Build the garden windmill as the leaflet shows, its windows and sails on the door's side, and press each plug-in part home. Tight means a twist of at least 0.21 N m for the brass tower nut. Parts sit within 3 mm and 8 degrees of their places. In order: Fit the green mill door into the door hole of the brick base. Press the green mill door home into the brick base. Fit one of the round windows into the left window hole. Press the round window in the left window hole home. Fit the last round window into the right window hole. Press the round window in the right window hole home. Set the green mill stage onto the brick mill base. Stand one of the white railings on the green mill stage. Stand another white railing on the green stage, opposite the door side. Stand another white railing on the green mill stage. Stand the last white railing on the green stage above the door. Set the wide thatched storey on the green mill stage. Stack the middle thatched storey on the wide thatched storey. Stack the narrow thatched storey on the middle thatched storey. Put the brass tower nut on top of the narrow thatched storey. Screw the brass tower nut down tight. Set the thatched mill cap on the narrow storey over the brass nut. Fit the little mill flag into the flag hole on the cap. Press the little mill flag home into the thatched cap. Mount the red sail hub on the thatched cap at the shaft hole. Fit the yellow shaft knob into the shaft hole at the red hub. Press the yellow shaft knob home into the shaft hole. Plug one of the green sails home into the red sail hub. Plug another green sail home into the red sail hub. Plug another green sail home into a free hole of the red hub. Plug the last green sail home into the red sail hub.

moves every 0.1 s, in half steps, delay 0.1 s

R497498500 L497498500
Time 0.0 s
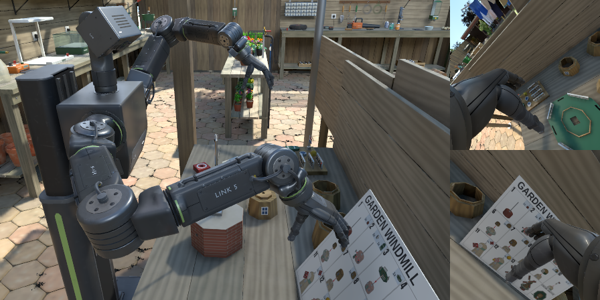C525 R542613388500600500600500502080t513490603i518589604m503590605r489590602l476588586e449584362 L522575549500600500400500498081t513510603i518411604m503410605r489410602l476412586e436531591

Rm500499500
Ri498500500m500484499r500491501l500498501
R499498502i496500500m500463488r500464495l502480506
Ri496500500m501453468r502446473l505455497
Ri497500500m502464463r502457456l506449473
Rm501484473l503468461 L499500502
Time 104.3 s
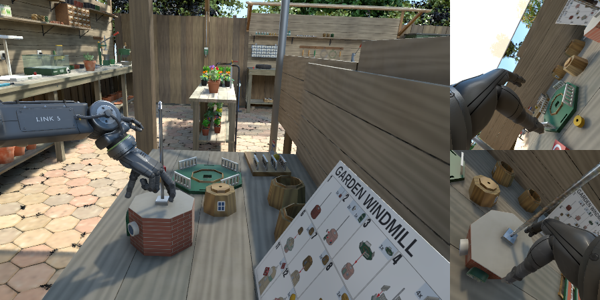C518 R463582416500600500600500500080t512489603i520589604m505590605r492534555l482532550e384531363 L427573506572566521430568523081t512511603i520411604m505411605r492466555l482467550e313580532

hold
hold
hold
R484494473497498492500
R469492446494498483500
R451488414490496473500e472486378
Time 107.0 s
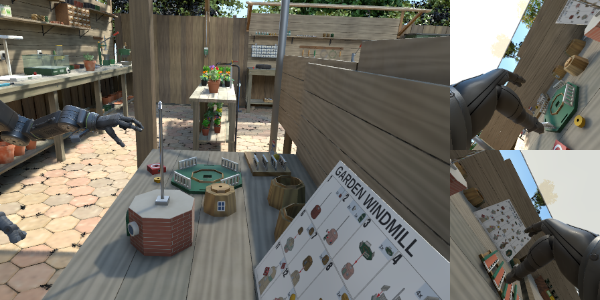C518 R425572343571567477570432522080t512489603i520589604m505590605r492534555l482532550e326532298 L427573506572566522430568523081t512511603i520411604m505411605r492466555l482467550e313579533

R500498500
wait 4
B500501500
B503505497
B508512492
B513521486
B518530482
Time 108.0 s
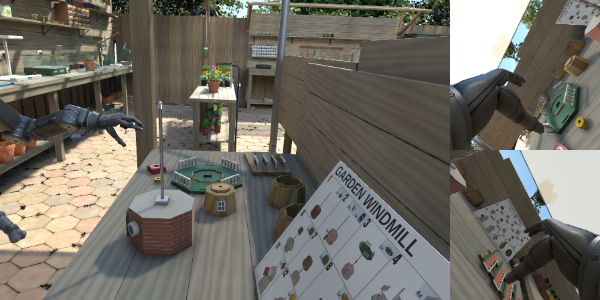C518 R425572343571567477570432521080t512489603i520589604m505590605r492534555l482532550e327532300 L428572506572566521431568524081t512511603i520411604m505411605r492466555l482467550e316579535

R500498506499500499500 B523537477
B527543473
B531549469
B534553467
B536556465
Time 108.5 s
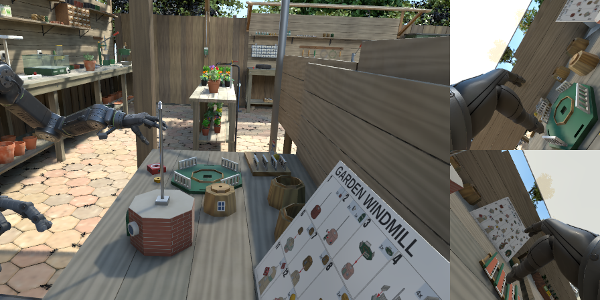C518 R431572352569566470572432515080t512489603i520589604m505590605r492534555l482532550e329532317 L448573514574566515433568530081t512511603i520411604m505411605r492466555l482467550e339579552

B537558464
B538559462
B538559463
B537557464
B535554466
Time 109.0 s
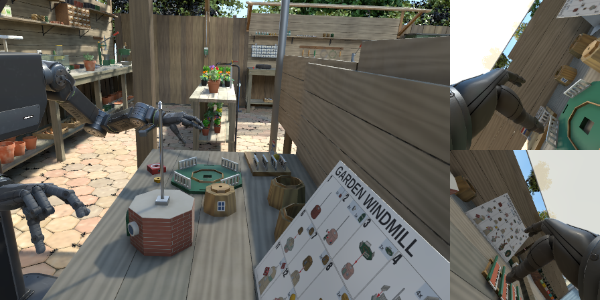C518 R441572364564566461573432505080t512489603i520589604m505590605r492534555l482532550e335532342 L480573522575566504438568538081t512511603i520411604m505411605r492466555l482467550e376579574

B532550468
B528545472
B524539475
B520532480
B515524485
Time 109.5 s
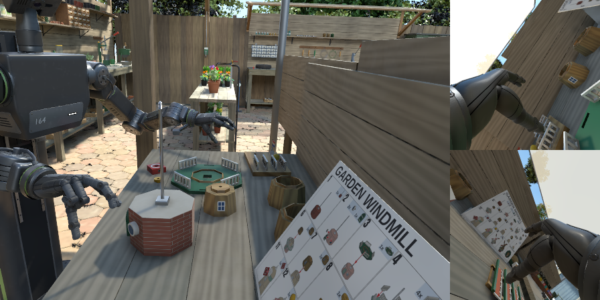C518 R450572373559566454573432497080t512489603i520589604m505590605r492534555l482532550e342532363 L507573525575566496442568545081t512511603i520411604m505411605r492466555l482467550e409579589

B510516490
B505508495
hold
hold
hold
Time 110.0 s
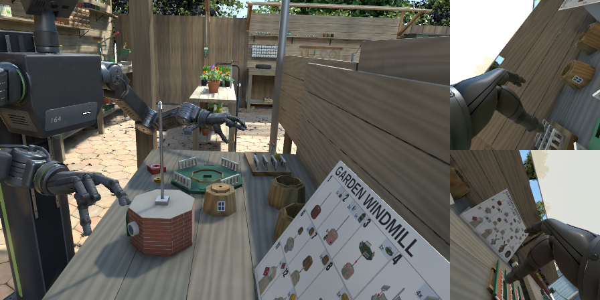C518 R453572375558566452573432495080t512489603i520589604m505590605r492534555l482532550e345532369 L515573526575566494444568547081t512511603i520411604m505411605r492466555l482467550e419579593

hold
hold
hold
hold
hold
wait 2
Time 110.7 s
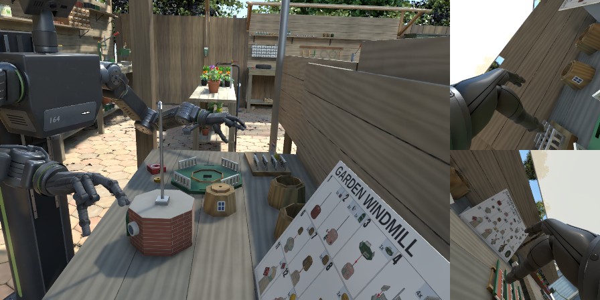C518 R453572375558566452573432495080t512489603i520589604m505590605r492534555l482532550e345532369 L515573525575566494444568547081t512511603i520411604m505411605r492466555l482467550e419579592

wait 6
R497494528497490508500t500509501i500493501m500495500 L497506506507514499500t500490502i500507501m500504500
R496490558496480518500t500515501i500487501m500490500 L497512511516528496500t500484502i500512501m500510500
R494486593493468530500t500515501i500486501m500488500 L496520518524544493500t500484501i500513500m500512500
R496486617491460534500t500513500i500489500m500488500 L494524523528552492500t500488500i500511500m500512500
R497488630491458537500t500513500i500489500m500488500 L494526523533558490500t500489500i500512500m500512500
